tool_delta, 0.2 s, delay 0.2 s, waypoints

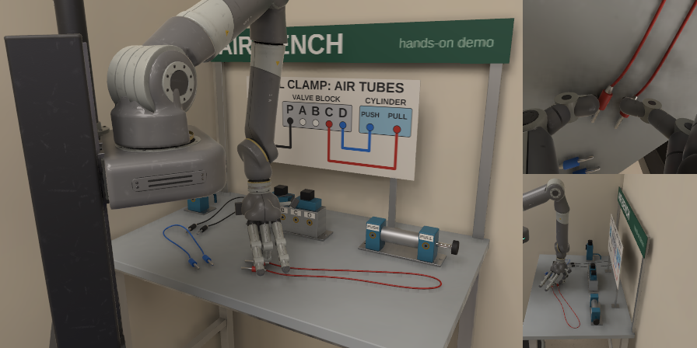R -11 555 1133, 2 99 -14, 20 -14 -97, 24, tips 0 -25 158, 30 123 158, 0 22 160, -30 123 158. Base. Camera 577, -1 28 96, 100 3 0

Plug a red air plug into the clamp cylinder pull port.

R501498518500500500488t500505499i500502499m500492500r500502499 B500500500
